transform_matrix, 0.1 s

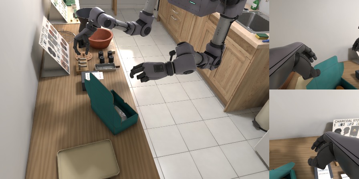R 526 -278 1099, 25 48 -84, 64 -74 -23, 32, tips 15 23 124, 23 70 125, 5 71 125, -11 40 66, -27 37 60. L 469 127 1177, 30 -58 -76, -85 20 -49, 33, tips 15 -23 125, 23 -70 125, 5 -70 125, -11 -40 66, -27 -38 59. Base. Camera 976 657 1748, -51 -54 -67, -77 63 8
right matrix: 0.728 0.638 0.250 0.526 0.480 -0.735 0.478 -0.278 0.489 -0.228 -0.842 1.099; gripper: 0.032; thumb: 0.015 0.023 0.124; index: 0.023 0.070 0.125; middle: 0.005 0.071 0.125; ring: -0.011 0.040 0.066; little: -0.027 0.037 0.060
left matrix: -0.433 -0.851 0.298 0.469 -0.789 0.199 -0.581 0.127 0.435 -0.486 -0.758 1.177; gripper: 0.033; thumb: 0.015 -0.023 0.125; index: 0.023 -0.070 0.125; middle: 0.005 -0.070 0.125; ring: -0.011 -0.040 0.066; little: -0.027 -0.038 0.059
base: 0.000 0.000 0.000

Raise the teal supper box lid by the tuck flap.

right matrix: 0.681 0.689 0.248 0.544 0.517 -0.692 0.504 -0.273 0.519 -0.215 -0.827 1.117; ring: -0.011 0.040 0.067
left matrix: -0.418 -0.866 0.273 0.485 -0.780 0.189 -0.596 0.127 0.465 -0.462 -0.755 1.179; index: 0.023 -0.071 0.126; middle: 0.005 -0.071 0.125
base: 0.000 0.000 0.001
